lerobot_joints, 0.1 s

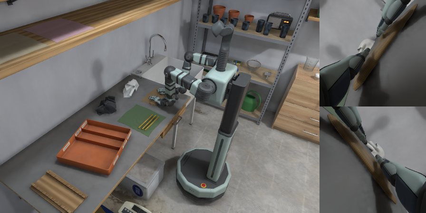R joints 98 -6 17 102 11 67 -6, 522 -63 833, 42 9 -90, 88 18 43, 25, tips 47 87 63, 22 120 81, 4 129 86, -15 122 82. L joints 99 -12 11 103 13 65 5, 519 72 831, 40 -9 -91, -89 18 -41, 24, tips 47 -87 62, 22 -120 82, 3 -128 86, -15 -122 82. Torso joints 794. Base. Camera -305 1377 2039, 41 -67 -62, -84 -54 3
{"right_j1.pos": 97.8, "right_j2.pos": -5.9, "right_j3.pos": 16.6, "right_j4.pos": 102.3, "right_j5.pos": 10.7, "right_j6.pos": 66.9, "right_j7.pos": -5.6, "right_grip.pos": 31, "right_thumb_x.pos": 46.6, "right_thumb_y.pos": 87.1, "right_thumb_z.pos": 63.0, "right_index_x.pos": 22.2, "right_index_y.pos": 120.4, "right_index_z.pos": 81.1, "right_middle_x.pos": 3.7, "right_middle_y.pos": 128.9, "right_middle_z.pos": 85.5, "right_ring_x.pos": -15.1, "right_ring_y.pos": 122.0, "right_ring_z.pos": 81.8, "left_j1.pos": 99.4, "left_j2.pos": -11.8, "left_j3.pos": 10.8, "left_j4.pos": 103.3, "left_j5.pos": 13.4, "left_j6.pos": 65.2, "left_j7.pos": 5.5, "left_grip.pos": 30, "left_thumb_x.pos": 46.9, "left_thumb_y.pos": -87.3, "left_thumb_z.pos": 62.5, "left_index_x.pos": 22.4, "left_index_y.pos": -120.2, "left_index_z.pos": 81.8, "left_middle_x.pos": 3.2, "left_middle_y.pos": -128.4, "left_middle_z.pos": 85.5, "left_ring_x.pos": -14.6, "left_ring_y.pos": -122.0, "left_ring_z.pos": 81.8, "t1.pos": 794.0, "forward.pos": 0.0, "left.pos": 0.0, "turn_left.pos": 0.0}

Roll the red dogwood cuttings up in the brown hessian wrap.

{"right_j1.pos": 96.6, "right_j2.pos": -6.7, "right_j3.pos": 15.4, "right_j4.pos": 99.7, "right_j5.pos": 9.5, "right_j6.pos": 65.6, "right_j7.pos": -5.7, "right_grip.pos": 31, "right_thumb_x.pos": 45.9, "right_thumb_y.pos": 87.3, "right_thumb_z.pos": 63.5, "right_index_x.pos": 22.2, "right_index_y.pos": 120.5, "right_index_z.pos": 81.0, "right_middle_x.pos": 3.7, "right_middle_y.pos": 128.2, "right_middle_z.pos": 86.1, "right_ring_x.pos": -14.9, "right_ring_y.pos": 121.0, "right_ring_z.pos": 82.8, "left_j1.pos": 98.2, "left_j2.pos": -12.2, "left_j3.pos": 9.5, "left_j4.pos": 100.7, "left_j5.pos": 11.8, "left_j6.pos": 64.0, "left_j7.pos": 4.8, "left_grip.pos": 31, "left_thumb_x.pos": 46.4, "left_thumb_y.pos": -86.9, "left_thumb_z.pos": 62.2, "left_index_x.pos": 22.4, "left_index_y.pos": -120.2, "left_index_z.pos": 81.9, "left_middle_x.pos": 3.3, "left_middle_y.pos": -128.4, "left_middle_z.pos": 85.5, "left_ring_x.pos": -14.8, "left_ring_y.pos": -121.6, "left_ring_z.pos": 81.7, "t1.pos": 794.4, "forward.pos": 0.0, "left.pos": 0.1, "turn_left.pos": 0.0}
